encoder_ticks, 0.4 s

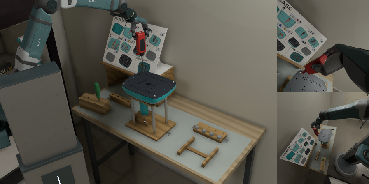R joints 80 24 88 31 -4, 180 -616 488, -4 -2 -100, 23 -97 1, 31, tips 34 25 123, 19 74 125, 3 69 125. Torso joints 716. Base. Camera -1278 78 1194, 77 -34 -54, -45 -89 -7
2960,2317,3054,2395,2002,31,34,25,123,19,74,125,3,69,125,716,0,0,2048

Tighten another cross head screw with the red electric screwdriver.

2963,2316,3063,2387,2000,16,28,53,113,20,54,120,4,60,122,716,0,0,2048
